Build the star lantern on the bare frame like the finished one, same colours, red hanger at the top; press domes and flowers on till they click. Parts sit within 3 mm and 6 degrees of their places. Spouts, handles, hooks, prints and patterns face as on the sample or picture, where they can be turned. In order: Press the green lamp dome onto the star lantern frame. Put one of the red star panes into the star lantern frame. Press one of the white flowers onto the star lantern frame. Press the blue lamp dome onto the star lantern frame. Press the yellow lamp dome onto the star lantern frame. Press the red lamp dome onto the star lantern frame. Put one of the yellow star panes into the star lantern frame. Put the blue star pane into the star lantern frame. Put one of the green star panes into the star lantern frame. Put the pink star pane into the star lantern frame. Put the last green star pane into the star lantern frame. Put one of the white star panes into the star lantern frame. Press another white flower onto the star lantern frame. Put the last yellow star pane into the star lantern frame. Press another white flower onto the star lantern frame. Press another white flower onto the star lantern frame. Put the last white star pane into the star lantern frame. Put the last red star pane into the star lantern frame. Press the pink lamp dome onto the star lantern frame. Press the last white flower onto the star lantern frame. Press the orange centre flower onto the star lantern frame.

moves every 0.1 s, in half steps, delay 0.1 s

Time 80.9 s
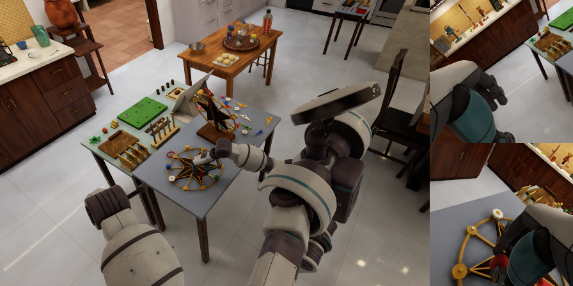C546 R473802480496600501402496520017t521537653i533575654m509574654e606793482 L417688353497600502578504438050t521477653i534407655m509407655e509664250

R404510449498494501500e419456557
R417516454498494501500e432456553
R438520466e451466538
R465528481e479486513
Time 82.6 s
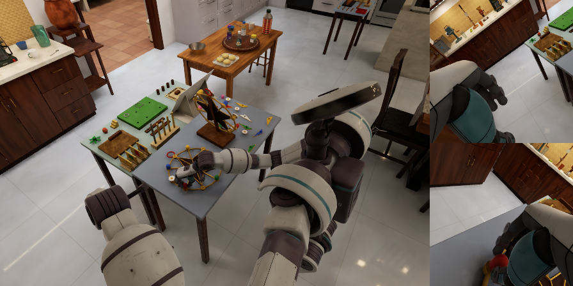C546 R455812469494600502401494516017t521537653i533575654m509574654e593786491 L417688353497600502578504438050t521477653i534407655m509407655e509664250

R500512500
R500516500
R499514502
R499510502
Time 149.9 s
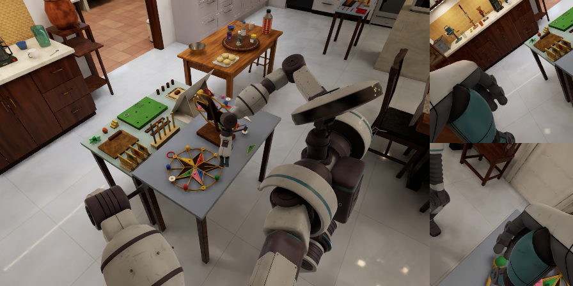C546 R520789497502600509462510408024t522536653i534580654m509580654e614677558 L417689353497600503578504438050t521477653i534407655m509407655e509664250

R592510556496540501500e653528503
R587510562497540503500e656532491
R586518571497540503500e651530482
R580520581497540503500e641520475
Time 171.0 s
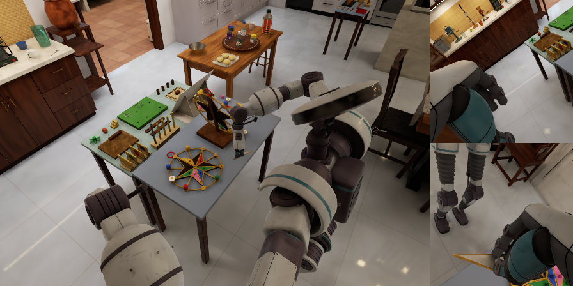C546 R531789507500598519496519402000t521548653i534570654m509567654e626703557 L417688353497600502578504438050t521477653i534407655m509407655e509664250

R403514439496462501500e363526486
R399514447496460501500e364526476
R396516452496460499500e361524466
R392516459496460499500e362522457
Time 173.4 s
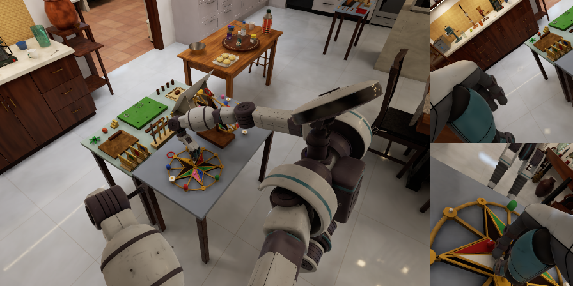C546 R465811524501600498567498425000t521548653i534570654m509567654e542720516 L417689353497600502578504438050t521477653i534407655m509407655e509664250

R499504502489498499500
R501508502487498500500
R501510502491498498500
R501508504
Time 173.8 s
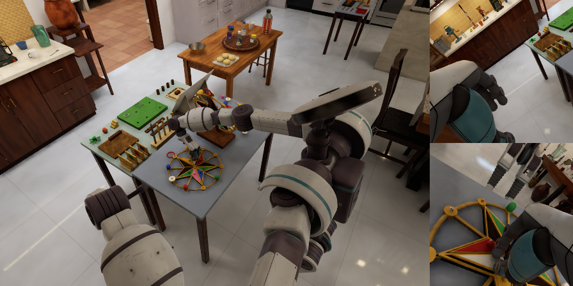C546 R465812524502600491567492427000t521548653i534570654m509567654e538721510 L417689353497600502578504438050t521477653i534407655m509407655e509664250

R504506505500500500500
R507504510
R505502511
R502504508502500499500
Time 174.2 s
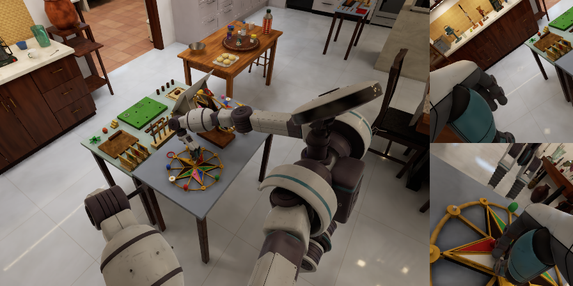C546 R466813526501600490567492427000t521548653i534570654m509567654e538722509 L417688353497600502578504438050t521477653i534407655m509407655e509664250

R499506498506500498500
R496508493508500498500
R496508493508500498500
R500500500500500500500
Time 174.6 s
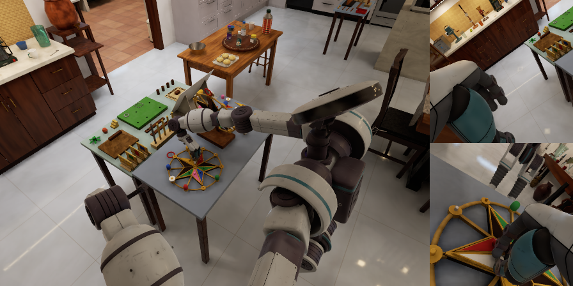C546 R465814526503600495567494426000t521548653i534571655m509567654e538722509 L417688353497600502578504438050t521477653i534407655m509407655e509664250

hold
hold
hold
hold
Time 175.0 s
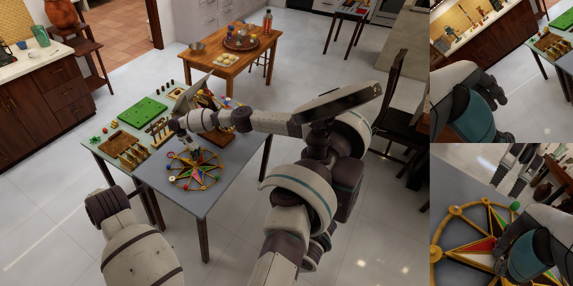C546 R465813526502600493567494426000t521549653i534571655m509567654e538722510 L417689353497600502578504438050t521477653i534407655m509407655e509664250

hold
R500494500
R500488500
R498486499501498498500
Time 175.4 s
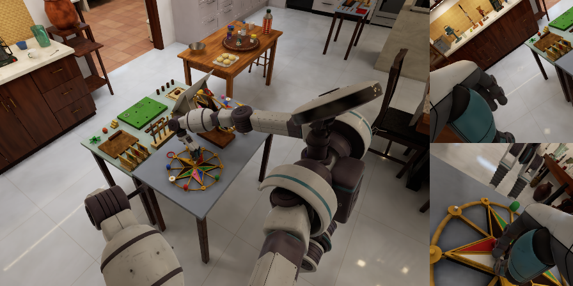C546 R465812526502600494567494426000t521548653i534571655m509567654e539721511 L417689353497600502578504438050t521477653i534407655m509407655e509664250

R496492495503498495500
R495498489502498493500
R493500492502498493500
R494500493
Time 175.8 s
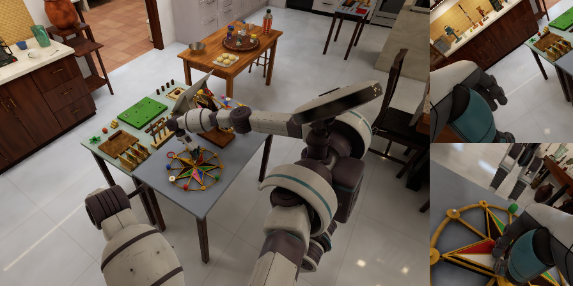C546 R465811524506600495568492427000t521548653i534571655m509567654e534721505 L417689353497600502578504438050t521477653i534407655m509407655e509664250

Rt500507498i498491497m500498499
hold
R502500499
Rt502510497i499495498m500497498
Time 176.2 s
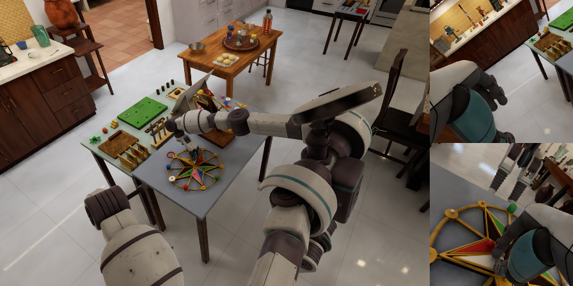C546 R465811524507600495568492427000t520548653i534570654m509566654e533721504 L417688353497600502578504438050t521477653i534407655m509407655e509664250

hold
hold
R500500500498504501500
R502500499496510501500
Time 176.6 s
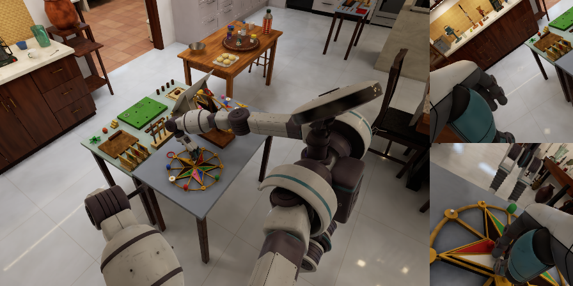C546 R464811524507600495568492427000t521549653i534571654m509566654e534721504 L417689353497600502578504438050t521477653i534407655m509407655e509664250

R502500501492510502500
R503502503490506503500
R501506502
R500508500
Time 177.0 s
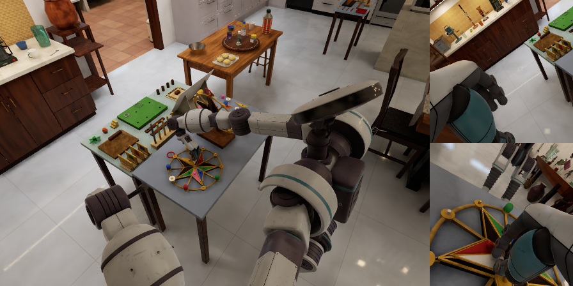C546 R465812524505599490564489424000t521549653i534571655m509566654e534722504 L417688353497600502578504438050t521477653i534407655m509407655e509664250

R501506504
R503502510
R505502511
R504502507
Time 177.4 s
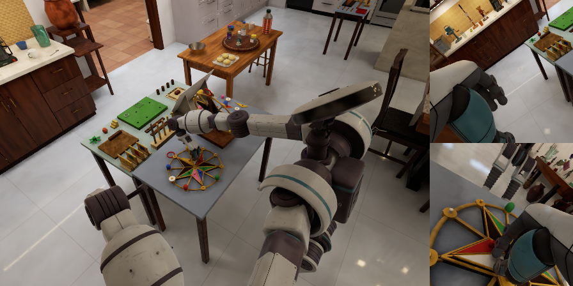C546 R465813525505599490564489424000t521549653i534571654m509566654e532723501 L417689353497600502578504438050t521477653i534407655m509407655e509664250

R501506504504500499500
R497508497508500498500
R496510493508500498500
R496510493506500498500
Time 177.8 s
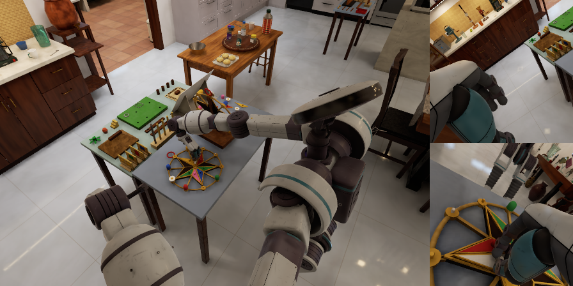C546 R465814525506600493564491424000t521549653i534571655m509567654e532723501 L417689353497600502578504438050t521477653i534407655m509407655e509664250

hold
hold
R500500500
hold
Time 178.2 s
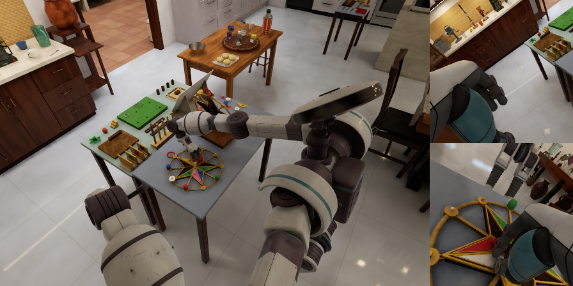C546 R465815525507600495564492424000t521550653i534571655m509566654e532723500 L417689353497600502578504438050t521477653i534407655m509407655e509664250

hold
hold
hold
hold
R499500504
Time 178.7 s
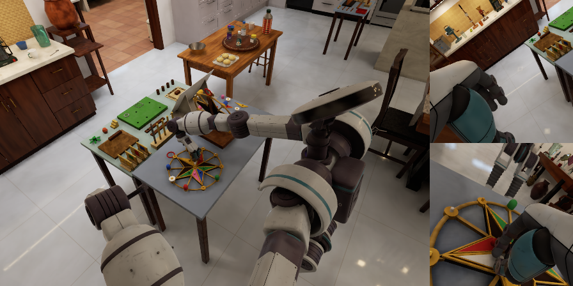C546 R465814525506600495564492424000t521550653i534571655m509566654e532723501 L417689353497600502578504438050t521477653i534407655m509407655e509664250

hold
R499500504
hold
hold
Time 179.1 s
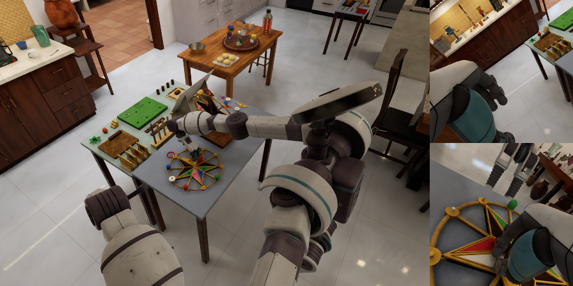C546 R465814525506600494564492424000t521550652i534572655m509566654e530723498 L417689353497600502578504438050t521477653i534407655m509407655e509664250

hold
Rt501506498i499494498m500499499
Rt501499499i499498499m500503500
Rt500492501i499503500m500508501
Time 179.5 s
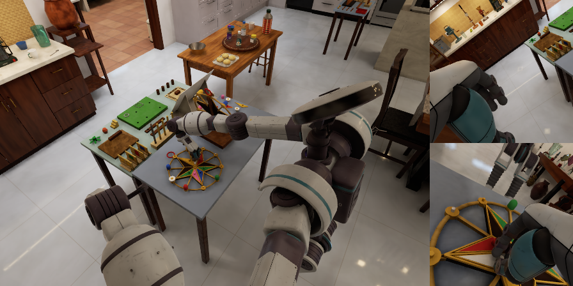C546 R465814525506600494564492424000t521550652i535572655m509567653e530723498 L417689353497600502578504438050t521477653i534407655m509407655e509664250

Rt500490501i499504500m500509501
Rt500488502m500509502
Rt500487502m500506501
Rm500502500
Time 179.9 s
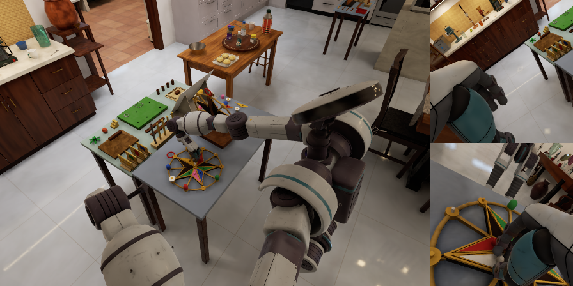C546 R465814526506600495564492424017t521539653i534576655m509577655e530723498 L417689353497600502578504438050t521477653i534407655m509407655e509664250

Rt500499500m500499500
R500494500t500502500
R503480497
R507460494501498502500t500498500i500504500m500503500
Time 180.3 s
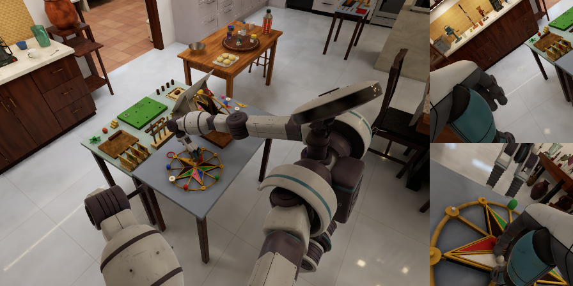C546 R465813525507600495564492424017t522539653i534576655m509576655e533723503 L417689353497600502578504438050t521477653i534407655m509407655e509664250

R509440487501494504500t500494500i500507500m500507500
R512426476502488506500t500491500i500510500m500510500
R518418463504480507500t500489500i500510500m500511500e559454581
R524414455506476507500t500489500i500511500m500511500e559450572
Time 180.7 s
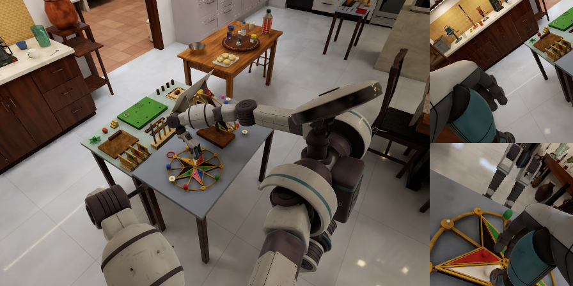C546 R467800521503600498571497429037t521530653i534587655m509587655e547715522 L417688353497600502578504438050t521477653i534407655m509407655e509664250

R538410453507474508500t500492500e563448571
R553412455507474510500e571452571
R571412466506476513500e582452572
R584420475505480511500e588456566
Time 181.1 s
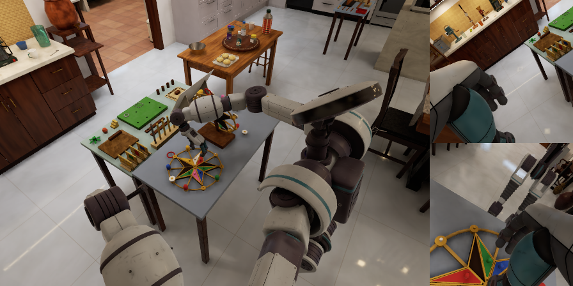C546 R477781513495600505582507443051t521522653i534594655m509594655e561705537 L417689353497600503578504438050t521477653i534407655m509407655e509664250

R599434489503486510500e598464563
R604444500502492508500e605470559
R608456512502498506500e611476553
R610462520501502504500e614480546
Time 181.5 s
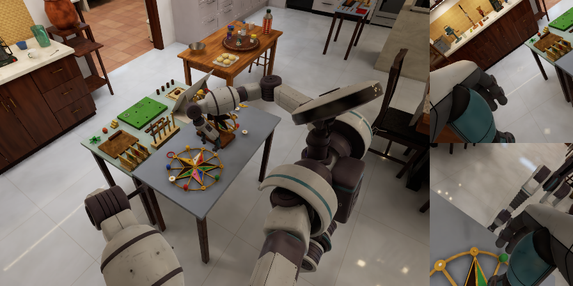C546 R497770512487599508585515449052t521522653i534594655m509594655e582698550 L417689353497600503578504438050t521477653i534407655m509407655e509664250

R612468527501504504500e618480540
R613474531501506504500e620484533
R613482536501510502500e622486526
R611486538500512500500e625488519
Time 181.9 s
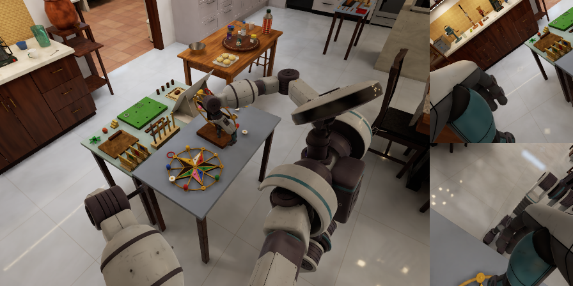C546 R519764519484598511582519446052t521522653i534594655m509594655e607694557 L417689353497600503578504438050t521477653i534407655m509407655e509664250

R609492545500514500500e625488513
R607498550498516501500e623490505
R602504555498518499500e618492498
R599508560497518497500e612494492
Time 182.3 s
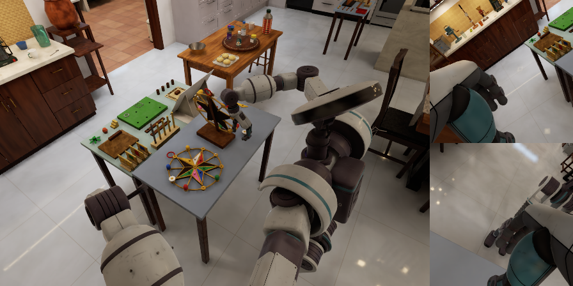C546 R541763529484598512575520437052t521522653i534594655m509594655e633692559 L417689353497600503578504438050t521477653i534407655m509407655e509664250

R593518566497520497500e601496489
R584528573496524495500e590498486
R568540582496528493500e565506487
R554546590494530493500e547506488
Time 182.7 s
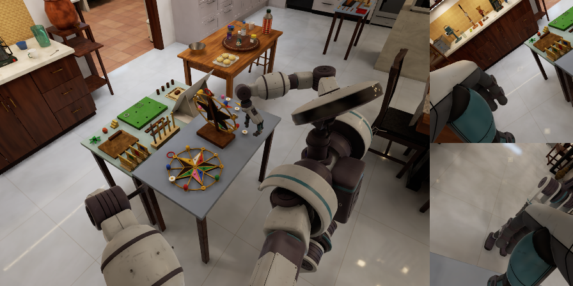C546 R559768544489599511564516425052t521522653i534594655m509594655e652692556 L417688353497600503578504438050t521477653i534407655m509407655e509664250

R535562592492530494500e519514494
R517566593492530494500e496518499
R499572590492530494500e470524505
R486576587492530494500
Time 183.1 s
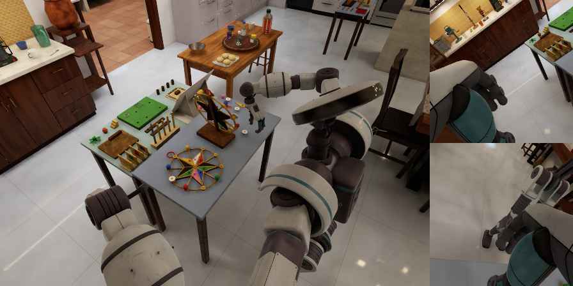C546 R564782563495600506547507412052t521522653i534594655m509594655e652696556 L417688353497600502578504438050t521477653i534407655m509407655e509664250

R474578587493530496500
R466578583491530497500
R461580578491528498500
R459578573493524498500
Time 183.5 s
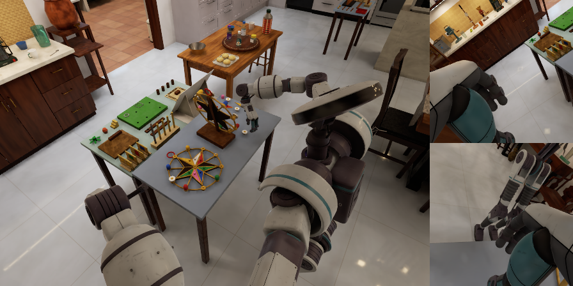C546 R558798579499600499527499404052t521522653i534594655m509594655e637705557 L417689353497600502578504438050t521477653i534407655m509407655e509664250

R465566556496520499500e418538497
R471550538498514499500
R485528519
R493512504
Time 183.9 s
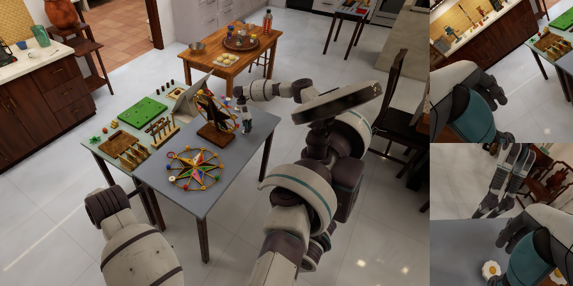C546 R553809588501600495517495402052t521522653i534594655m509594655e623711555 L417689353497600502578504438050t521477653i534407655m509407655e509664250

R498500501502500501500
hold
R498502501
R496512499
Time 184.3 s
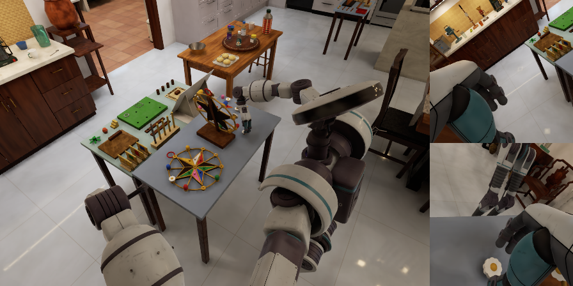C546 R553809588500600496517496402052t521522653i534594655m509594655e623711555 L417688353497600502578504438050t521477653i534407655m509407655e509664250

R496524499
R498530499
R500528500
R500524500
